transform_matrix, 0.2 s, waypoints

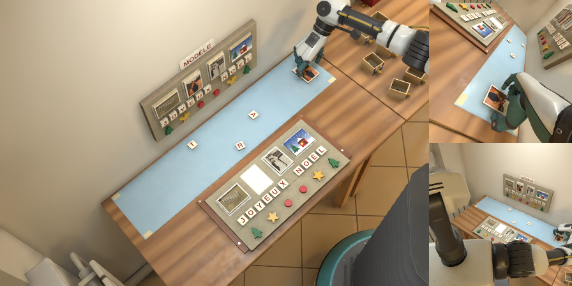R 402 -572 23, 0 0 -100, 65 76 0, 41, tips 15 9 116, 15 85 117, 7 44 74, -10 40 66, -21 39 59. Base. Camera 454 399 1298, 15 -45 -88, -98 -16 -8
matrix: -0.761 0.649 -0.001 0.402 0.649 0.761 -0.005 -0.572 -0.002 -0.004 -1.000 0.023; gripper: 0.041; thumb: 0.015 0.009 0.116; index: 0.015 0.085 0.117; middle: 0.007 0.044 0.074; ring: -0.010 0.040 0.066; little: -0.021 0.039 0.059
base: 0.000 0.000 0.000

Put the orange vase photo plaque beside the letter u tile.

matrix: -0.761 0.649 -0.002 0.410 0.649 0.761 -0.002 -0.570 0.000 -0.003 -1.000 0.006; gripper: 0.040; little: -0.022 0.039 0.059
base: -0.001 0.000 -0.001
